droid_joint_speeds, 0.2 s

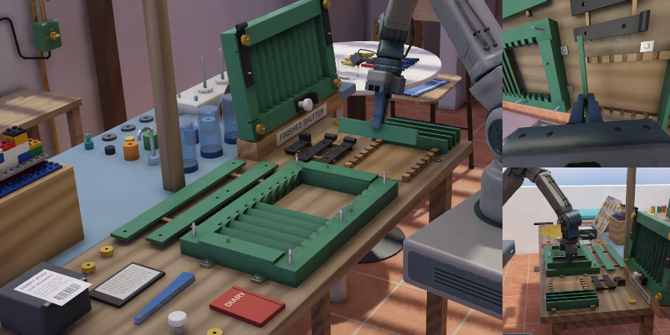R joints 16 41 -20 94 31 66 -61, 524 -197 896, -6 36 -93, 16 -92 -37, 7. Torso joints 498. Base. Camera -575 1304 1608, 66 -64 -40, -72 -69 -6

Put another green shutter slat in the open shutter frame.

[0.10, 0.03, 0.42, 0.19, 0.42, 0.41, -0.03, 1.00, 0.000, 0.000, 0.000, 0.00]
